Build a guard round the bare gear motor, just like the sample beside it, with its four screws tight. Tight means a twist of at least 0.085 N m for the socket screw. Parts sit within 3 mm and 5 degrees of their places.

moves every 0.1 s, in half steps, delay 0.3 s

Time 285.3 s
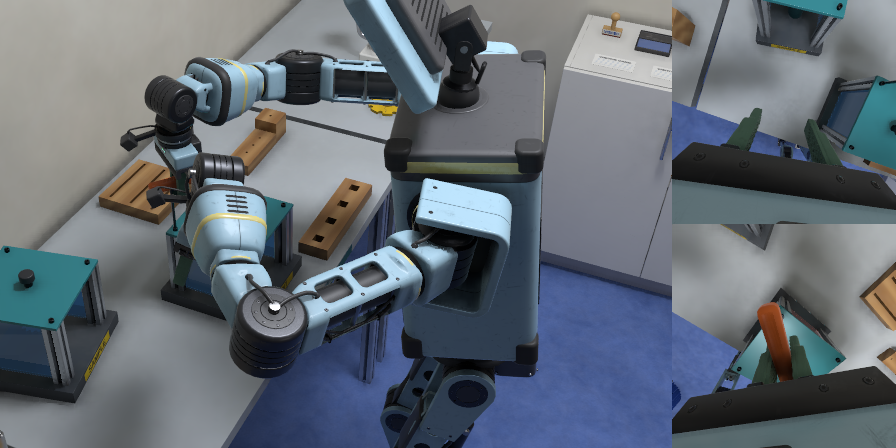C539 R431772607502600501453500588017e485734657 L441766548470595507524501597061e481727472

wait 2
R500498500
R500494500
R500490500
R500486500
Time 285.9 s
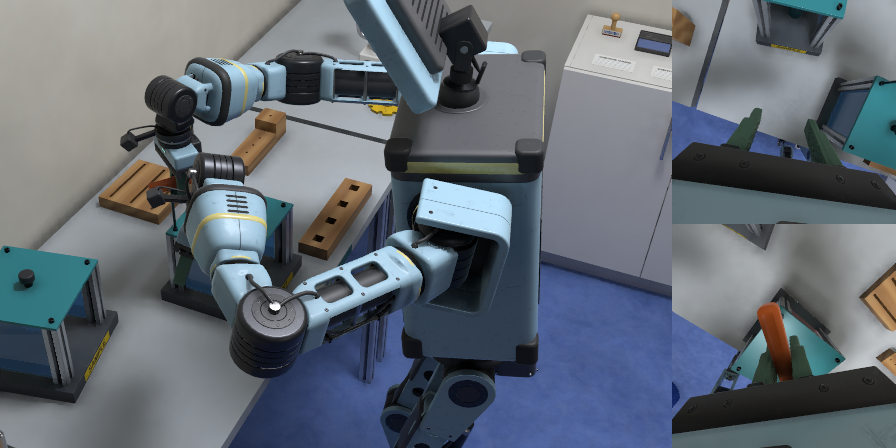C539 R431772607502600501450500586017e485734658 L441766548470595507524501597061e481727472

R500488500
R500494500
hold
R500496500
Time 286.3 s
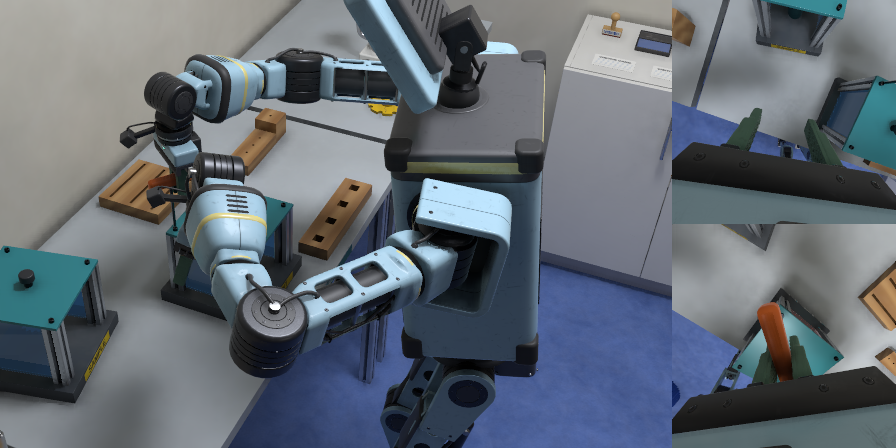C539 R431770607502600501450500586017e485733657 L441766548470595507524501597061e481727472

R500490500
R501478502
R504464509500498500500e501472509
R507456520500494500500e505458521
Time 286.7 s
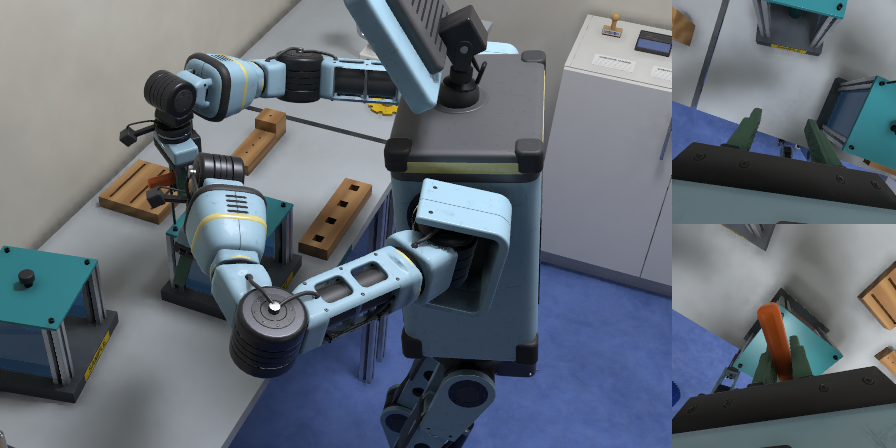C539 R430769607502600501450500586017e485732657 L441766548470595507524501597061e481727472

R514458541500490500500e511454546
R522468563500486500500e517458569
R528484581499482498500e524472586
R532494590499478498500e529490590
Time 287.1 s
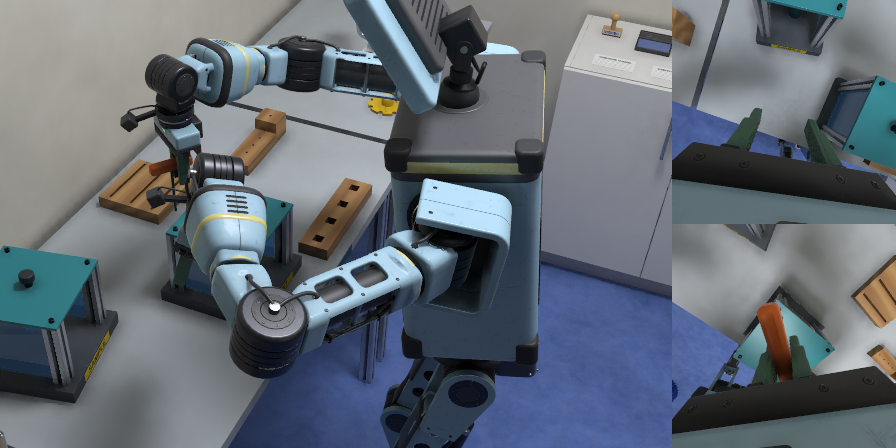C539 R432760611501600501446500584017e486724662 L441766548470595507524501597061e481727472

R533500592500478497500e535492588
R533502589502478499500e539486583
R529514575502482499500e535498571
R523526560500486500500e529514555
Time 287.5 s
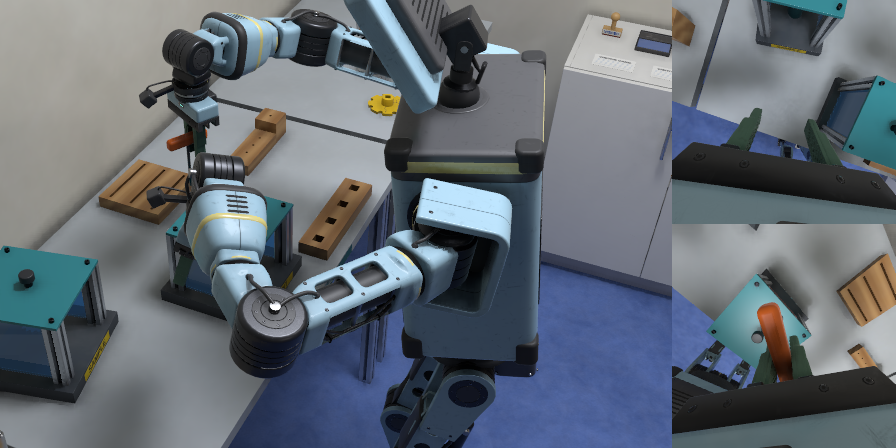C539 R439758630501600501434500575017e492720681 L441766548470595507524501597061e481727472

R513540540499490498500e518522536
R507544520
R502540506502498499500
R500524500
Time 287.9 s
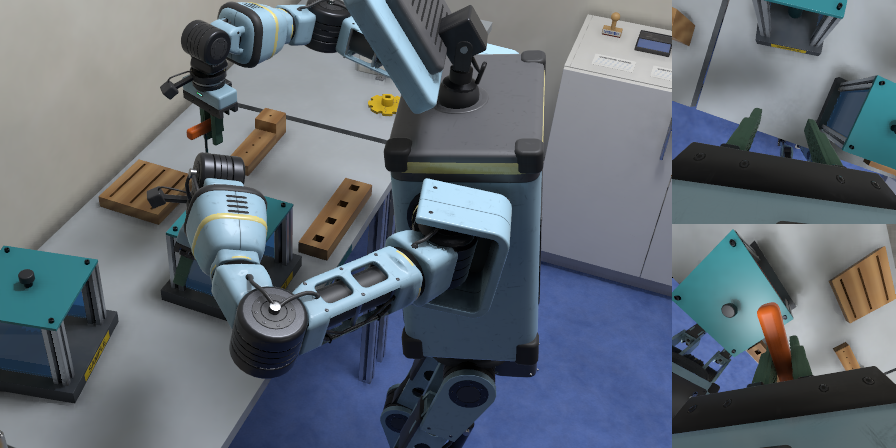C539 R443763643501600501426500567017e498722694 L441766548470595507524501597061e481727471

R500510500
hold
R500500500
hold
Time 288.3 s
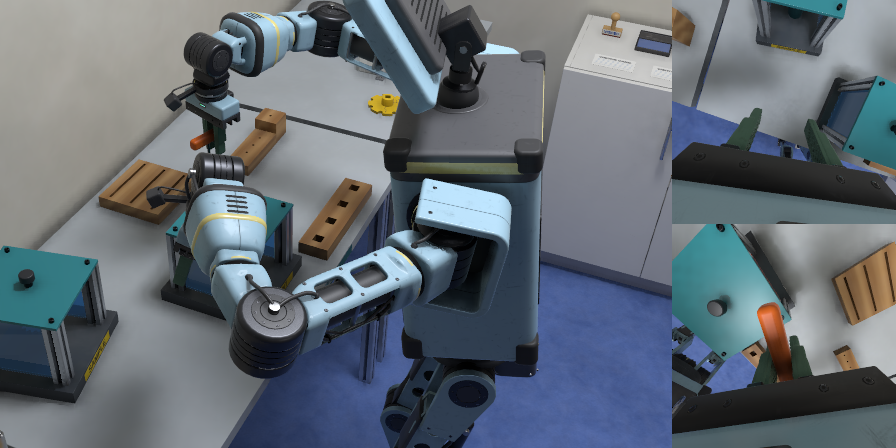C539 R444769644502600502425500567017e498725695 L441766548470595507524501597061e481727472

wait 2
R501500502
R502502503
R505504504
R508506504
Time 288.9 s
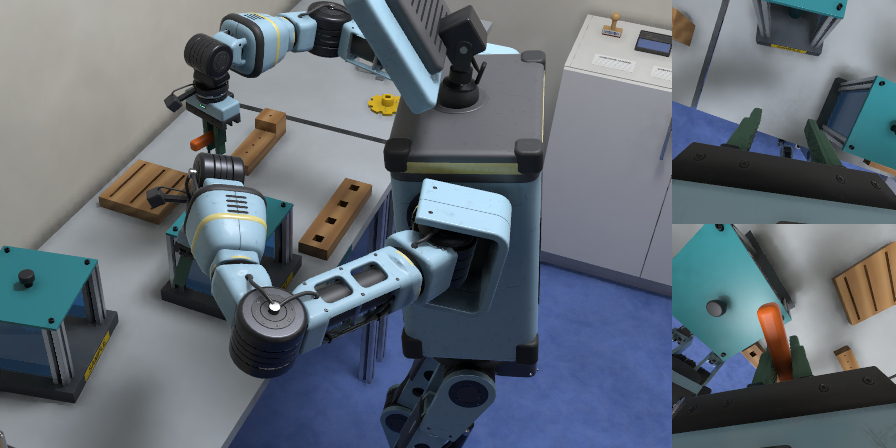C539 R444769644502600502425500567017e499725695 L441766548470595507524501597061e481727472

R505506504
R502506503
hold
R500502500
